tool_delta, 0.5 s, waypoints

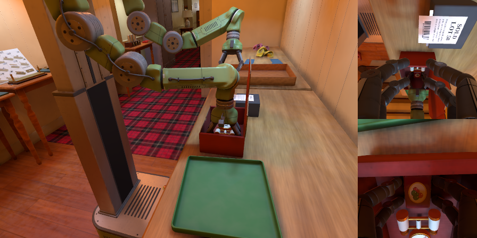R 138 446 625, 0 100 0, -95 0 30, 49, tips 19 -32 147, 18 33 147, -18 33 147, -18 -32 147. L 224 262 917, -13 90 -42, 96 0 -30, 25, tips 18 21 146, 18 -20 146, -18 -20 146, -18 20 146. Base. Camera 466, -4 47 88, 100 8 0

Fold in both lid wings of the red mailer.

R519507387500500500501t500499500i500500500m500500500r500500500 L500500500500500500501t500500500i500500500m500500500r500500500 B500500500
